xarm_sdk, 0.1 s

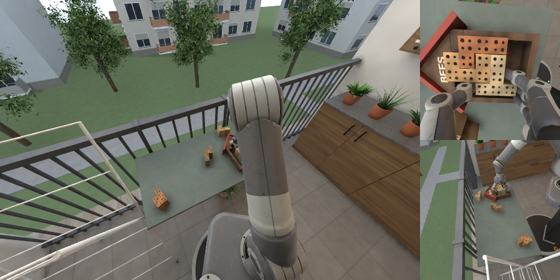R 568 61 81, 1 -3 -100, -81 -59 1, 77, tips 0 -39 177, 30 34 181, 0 62 179, -30 66 178. Base. Camera 17 169 806, 64 10 -76, 16 -99 0
arm.set_servo_cartesian([567.9, 61.2, 80.7, 179.6, -1.8, -54.0])
arm.set_gripper_position(431)
arm.move_thumb(0.0, -38.8, 176.8)
arm.move_index(30.3, 33.7, 181.3)
arm.move_middle(0.0, 61.7, 179.1)
arm.move_ring(-30.3, 66.4, 178.4)
base.move(0.0, 0.0, 0.0)

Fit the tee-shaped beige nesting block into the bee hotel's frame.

arm.set_servo_cartesian([568.0, 61.4, 80.5, 179.6, -1.8, -54.0])
arm.set_gripper_position(559)
arm.move_thumb(0.0, -55.8, 176.8)
arm.move_index(30.3, 42.7, 181.3)
arm.move_middle(0.0, 71.7, 178.1)
arm.move_ring(-30.3, 66.1, 178.5)
